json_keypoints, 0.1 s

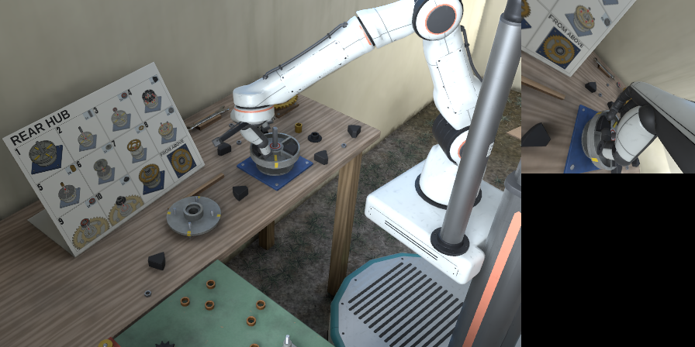R 441 330 79, -6 -37 -93, 97 -25 4, 11, tips 24 42 155, 25 86 157, 9 62 91, -14 58 81, -31 59 73. Base. Camera -482 1052 957, 61 -47 -64, -62 -78 -1
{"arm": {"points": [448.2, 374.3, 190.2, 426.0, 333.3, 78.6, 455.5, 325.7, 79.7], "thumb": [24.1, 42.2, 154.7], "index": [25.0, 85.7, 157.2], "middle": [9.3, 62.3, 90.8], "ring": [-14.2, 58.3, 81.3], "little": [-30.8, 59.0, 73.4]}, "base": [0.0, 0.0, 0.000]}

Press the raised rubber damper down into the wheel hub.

{"arm": {"points": [445.3, 375.5, 189.3, 428.1, 333.2, 77.9, 447.4, 328.2, 78.6], "thumb": [25.9, 57.0, 148.7], "index": [28.0, 69.6, 149.2], "middle": [9.3, 63.0, 88.9], "ring": [-14.8, 60.1, 80.4], "little": [-30.3, 59.2, 72.3]}}
